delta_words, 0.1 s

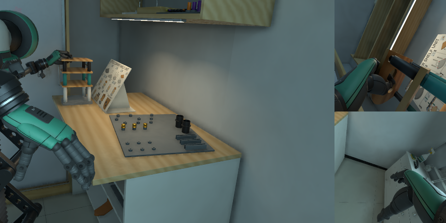R -181 267 438, 0 100 0, 100 0 9, 96, tips 15 -12 123, 21 106 124, 4 106 125, -13 107 122, -28 104 102. L -579 238 1719, 71 21 68, -42 89 17, 0, tips 10 -43 123, 19 -43 121, -1 -59 127, -14 -52 122, -27 -52 108. Base. Camera 1303, 2 29 96, 100 -8 0

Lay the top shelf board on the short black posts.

L down 2 ccw 1 tipright 1t506473486i500505497m506521489r502505497l500500501 B500500500
